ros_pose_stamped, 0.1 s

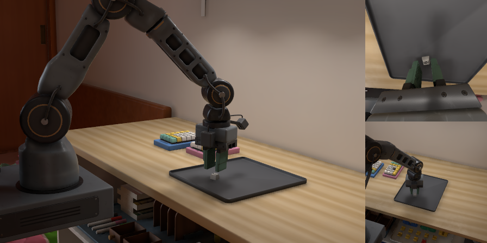R 439 -164 43, 0 0 -100, 32 -95 0, 24. Base. Camera -307 -1103 407, 55 81 -21, 83 -56 2
pose: {position: {x: 0.4388, y: -0.1639, z: 0.0428}, orientation: {x: -0.987, y: -0.162, z: -0.002, w: 0.001}}
gripper: {position: 0.0240}
base: {forward: 0.0000, left: 0.0000, turn_left: 0.000}

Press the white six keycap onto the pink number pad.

pose: {position: {x: 0.4388, y: -0.1639, z: 0.0392}, orientation: {x: -0.987, y: -0.163, z: -0.001, w: 0.001}}
